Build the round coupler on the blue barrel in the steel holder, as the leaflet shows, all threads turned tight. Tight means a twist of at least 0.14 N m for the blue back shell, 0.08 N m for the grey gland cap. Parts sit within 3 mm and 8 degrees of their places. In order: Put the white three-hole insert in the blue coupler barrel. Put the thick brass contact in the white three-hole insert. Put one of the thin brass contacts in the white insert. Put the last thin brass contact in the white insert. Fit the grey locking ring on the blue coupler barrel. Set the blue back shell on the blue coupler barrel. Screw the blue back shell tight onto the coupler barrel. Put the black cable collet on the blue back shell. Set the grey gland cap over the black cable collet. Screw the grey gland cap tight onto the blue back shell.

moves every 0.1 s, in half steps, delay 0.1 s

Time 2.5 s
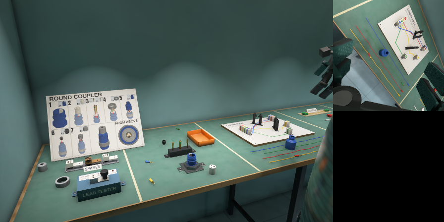C518 R638541443483581556551459575112e737568380

hold
R498500499
R493500502
R484500507500498500500
R472502511500494500500e499480513
R463504513500492500500e497472518
R453506516500492500500e494466528
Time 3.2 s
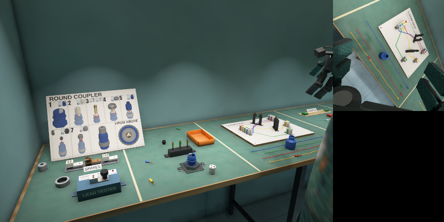C518 R634541445481581556549459577112e737566382

R443510519497492501500e493464534
R434514521497488501500e489464541
R426520520497486501500e485460544
R416526517497486503500e479460550
R408532516497484503500e475456553
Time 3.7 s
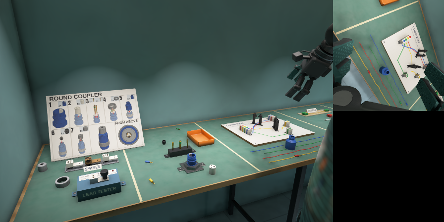C518 R617545450475582551541461582112e734555392

R404538514494484504500e472458556
R400546508492482505500e464462559
R397554501492482505500e458470563
R394560495491482507500e454474564
R397564490489482506500e451480560
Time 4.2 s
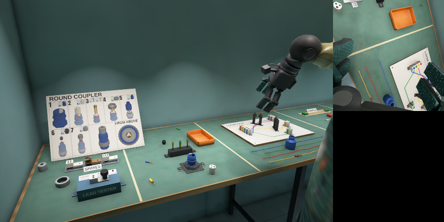C518 R589558453465584540529469591112e724544409

R400568481486482508500
R403570473486484508500
R409572469486484508500
R415570465486486508500
R425568462486488508500
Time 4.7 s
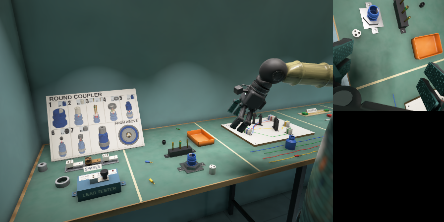C518 R563577447455586523516482597112e709540426

R432564461486488508500
R441558460486488508500
R451550462487490506500
R458542464490492505500
R467534470492494503500
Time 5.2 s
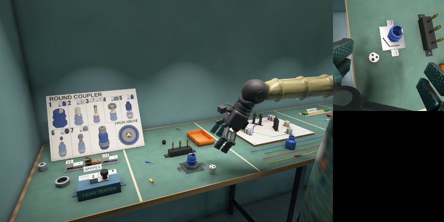C518 R546594437449586507507495600112e696540437

R475526477492496503500
R484516485
R493508491497498501500
hold
R500500500
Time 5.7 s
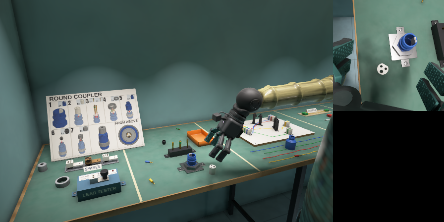C518 R541599433447585502503500600112e691541441

hold
hold
R494522498500500500460
R491544496500500500460
R493544497500500500460
R494532498500502500460
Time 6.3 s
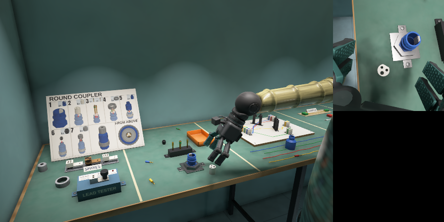C518 R540604433447585502503500600100e689542442

R499526497501500498465
R499520497
R498510499
hold
hold
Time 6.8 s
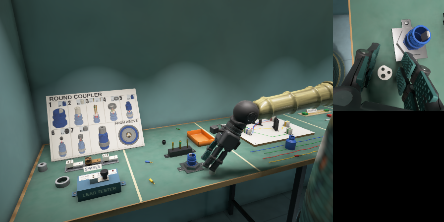C518 R539610433448585502503500600041e687543443

hold
hold
R501500498500500500460
hold
hold
hold
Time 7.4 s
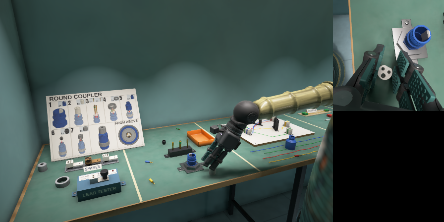C518 R540610433447585502503500600025e688543443

hold
hold
R498490499500502500500
R497472501500506500500
R492452505499516497500
R482432514498532493500
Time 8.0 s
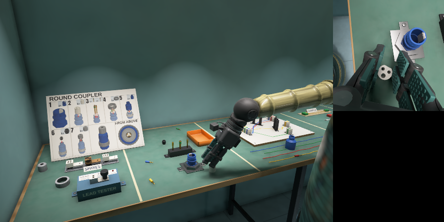C518 R539606433448585503507500600024e688542443

R466428527499550491500
R449434538501562492500e412474545
R436448548502566494500e395476549
R429462556504568500500e383482547
R427474555507564503500
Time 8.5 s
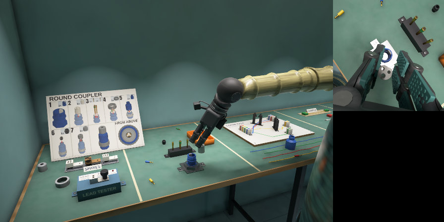C518 R527590443460588526555500583024e670536452

R431490550507554505500
R444504540507540505500
R464518527505526504500
R482520514503514503500
R493512506
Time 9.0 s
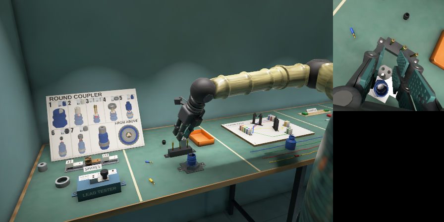C518 R513590454471585543583500556024e646533459

R497502501502502501500
hold
hold
R518506481
R537512465
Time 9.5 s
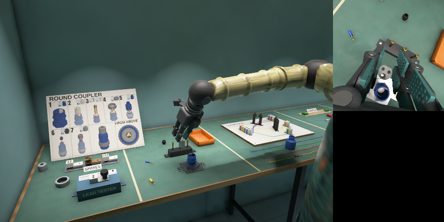C518 R513591454471585545584500554024e644534460

R540512462
R532510467
R519514479e518512498
R511516489
R506516496
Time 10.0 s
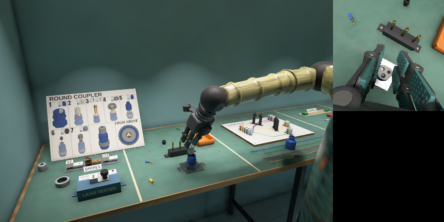C518 R521595446471585545584500554024e651536459

R501512498500498500500
R498512499
R498512499
hold
R501502498
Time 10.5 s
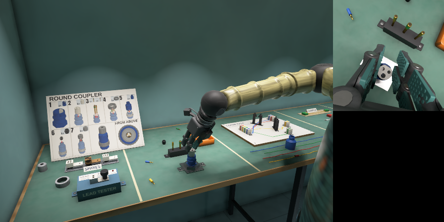C518 R522598446471585544584500555024e651538458

hold
hold
R498508499
R498516499
R500516500
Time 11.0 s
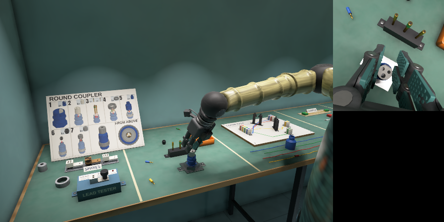C518 R522600446471585544584500555024e651538458

R501512498500500500513
R499508497
R498502499
hold
hold
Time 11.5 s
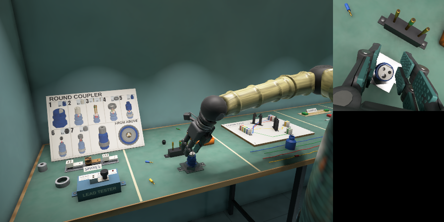C518 R522602446471585544584500555038e651539459

hold
R500478500500500500494
R498460506502502501500
R486454531507506503500
R475462559510508506500e493494502
R470474578514512508500e486502503
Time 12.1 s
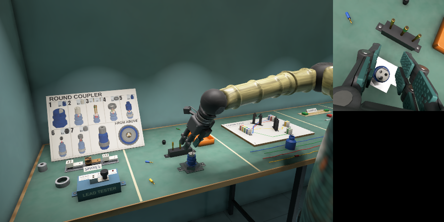C518 R521595449471584547585500553038e651536459

R470486583518512509500e483504504
R471496575516510508500e483506504
R474506563514508508500
R481516544510506506500
R490522526
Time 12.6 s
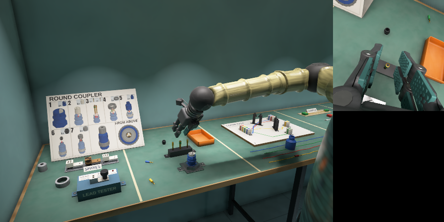C518 R513592469471575560589499545032e646537460

R498518510
R499506502502500501500
R499500497
hold
hold
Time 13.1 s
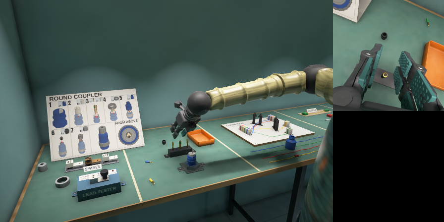C518 R512595473471573562590500543032e645539460

hold
R504510501499500502493
R505522504
R505522504
R502518501
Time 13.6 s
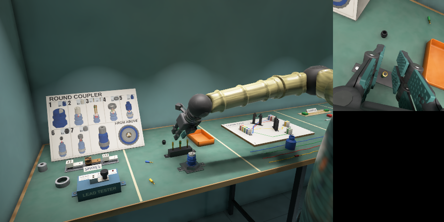C518 R512599473470573562590501543025e646540460

R501516498
R501514498
R500510500
hold
hold
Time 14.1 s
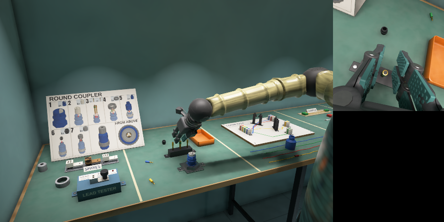C518 R513602474470573562590500543025e646541460

hold
hold
R500498500500500500475
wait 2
R499500497
R499498497
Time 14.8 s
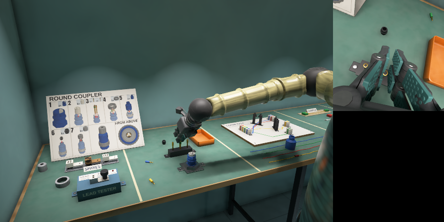C518 R513602474470573562590501543009e646541460

R499488497
R498476499
R500466500
R501460498
R499452491500496500500
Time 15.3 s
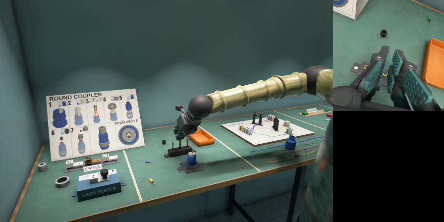C518 R513598474470573562590500543009e647539460

R497446480501490498500e510484497
R497448452499480497500
R496456428498470499500
R496468421500470500500
R497482426500474500500
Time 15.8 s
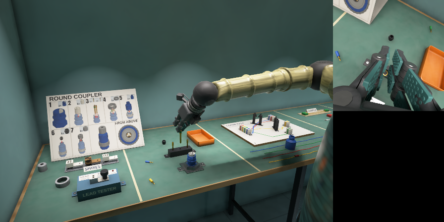C518 R512585464462573556583500556009e651534458

R495500440500480500500
R497508458499486502500
R498508478
hold
hold
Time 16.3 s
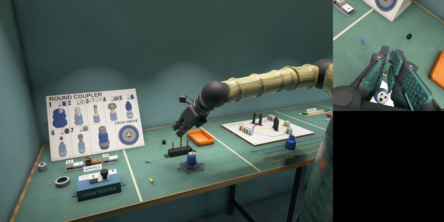C518 R512584450453573550573500569009e652534458

hold
R522500487
R542502475
R547500473e541510488
R539502477
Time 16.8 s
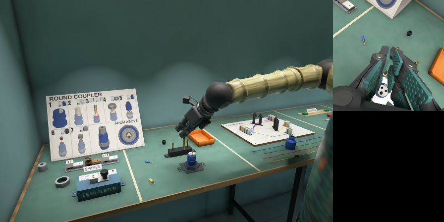C518 R516584447453573550573500569009e657534457

R525508484
R513512490
R507512494
R503512499
R500512500
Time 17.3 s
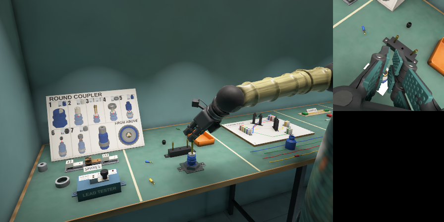C518 R523586443453573550573500569009e662536455

R498512499
hold
hold
hold
hold
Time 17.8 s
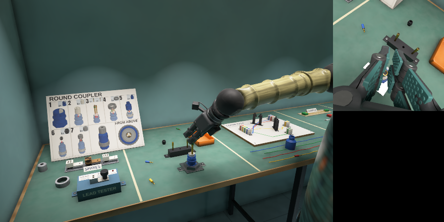C518 R523588443453573550573500569009e662537455

R500514500
R501530498
R501536498
R500532500
R500526500
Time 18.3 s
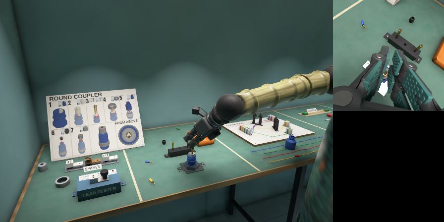C518 R523594443453573550573500569009e662539455

R499520497500498500510
R499510497500498500509
hold
hold
hold
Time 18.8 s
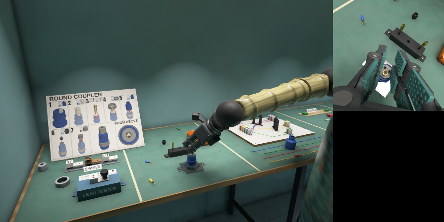C518 R523598443452573549572500569018e662541455

hold
R500472500500500500512
R500444506500504500500e501484498
R496446539499516497500
R492466576497528497500
R489484601499538497500
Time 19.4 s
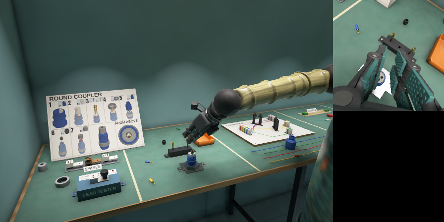C518 R522589449457573553578500563018e661538455

R492500604501544498500
R493512594502540501500
R493522579504532501500
R497532552504524501500e471520508
R498536527504514501500
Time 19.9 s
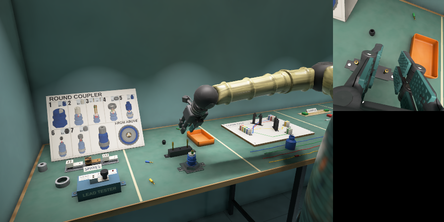C518 R521591474477574564594500533030e652536458

R498524510
hold
hold
R501500498
hold
R502506501501500498493
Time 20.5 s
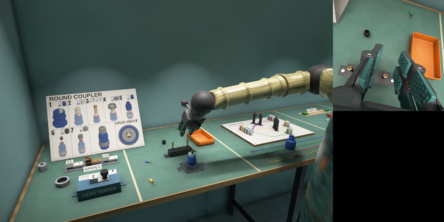C518 R520595477479573565596500530030e649539459

R504514501
R504520500
R504518500
R503516499
R500514500
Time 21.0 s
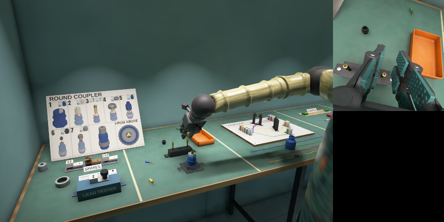C518 R521599477480573566595500530023e650540459

R500510500
hold
hold
hold
hold
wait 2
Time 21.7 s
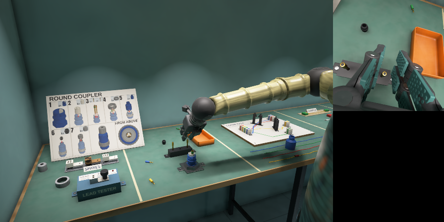C518 R522601477480573566596500530023e650541459

R499498497
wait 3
R500500500500502500477
hold
R498500499500500500500
hold
R499494497
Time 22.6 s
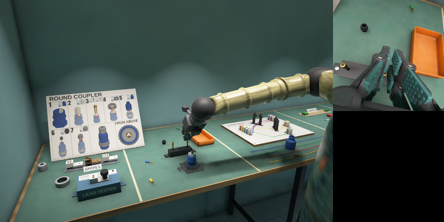C518 R521601477480573566596500529007e649541459

R501482498
R500470500
R500464500
R498458495
R495448490500504500500
